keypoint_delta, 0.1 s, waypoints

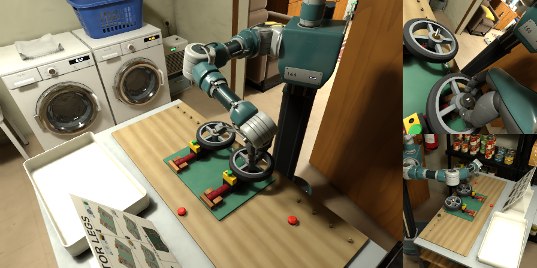R 138 598 600, 1 100 0, 27 0 96, 32, tips 15 23 124, 23 70 126, 6 71 125, -10 40 66, -22 39 60. Base. Camera 703, -3 64 77, 100 5 0

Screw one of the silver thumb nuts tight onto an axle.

R500500499500499513495499490t500506500i500491500m500494500r500500500l500500500 B500499500
